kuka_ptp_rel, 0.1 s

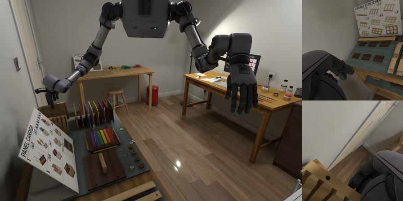R joints -1 29 70 -1 -92 126, 283 -596 179, 0 0 -100, -66 -75 0, 18, tips 14 30 124, 22 63 125, 5 63 125, -12 41 59, -27 38 54. L joints 26 26 93 25 -82 1, 592 425 435, 0 0 -100, -100 0 0, 96, tips 15 12 123, 26 -105 124, 5 -106 125, -16 -106 122, -40 -102 103. Torso joints 788. Base. Camera 1181 221 669, -91 -14 -39, -16 99 2

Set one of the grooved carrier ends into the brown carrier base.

R: PTP_REL {A1 -3.92, A2 2.17, A3 7.83, A4 1.01, A5 -0.97, A6 -3.53}
R: GRIP(3.2)
